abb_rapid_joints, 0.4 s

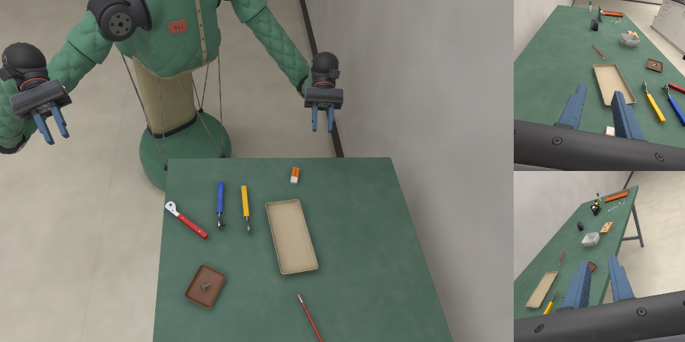R joints 6 58 41 137 -126 81 36, 569 -583 1191, 96 -10 -27, -16 -97 -19, 24. L joints 42 21 -23 119 -137 70 1, 817 52 1057, 72 -62 -31, -68 -73 -10, 34. Torso joints 553. Camera 1231 -590 1854, -41 40 -82, 60 79 8
T_ROB_R: MoveAbsJ [6.2,57.6,41.2,136.5,-125.8,81.0,35.9], vmax, fine, tool0;
T_ROB_R: g_MoveTo 23.8;
T_ROB_L: MoveAbsJ [42.1,21.3,-22.8,118.9,-136.6,70.0,1.4], vmax, fine, tool0;
T_ROB_L: g_MoveTo 33.6;
Set_torso [552.8];

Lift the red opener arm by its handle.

T_ROB_R: MoveAbsJ [10.1,64.7,30.1,132.9,-129.4,89.2,54.4], vmax, fine, tool0;
T_ROB_L: MoveAbsJ [45.9,11.6,-31.2,118.2,-153.4,85.9,18.5], vmax, fine, tool0;
Set_torso [551.8];
